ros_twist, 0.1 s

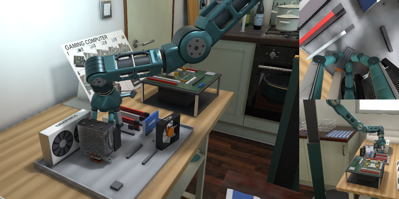R 561 10 38, 0 1 -100, 9 100 1, 20, tips 0 -26 153, 12 7 150, -13 7 150. Base. Camera 434 757 488, -1 -91 -41, -100 1 0

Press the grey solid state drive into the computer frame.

twist: {linear: {x: -0.002, y: -0.004, z: 0.111}, angular: {x: 0.00, y: 0.00, z: 0.00}}
gripper: {position: 0.005}
thumb: {thumb_x: 0.000, thumb_y: 0.000, thumb_z: 0.000}
index: {index_x: 0.010, index_y: -0.010, index_z: 0.008}
middle: {middle_x: 0.000, middle_y: 0.000, middle_z: 0.000}
cmd_vel: {linear: {x: 0.000, y: 0.000}, angular: {z: 0.00}}
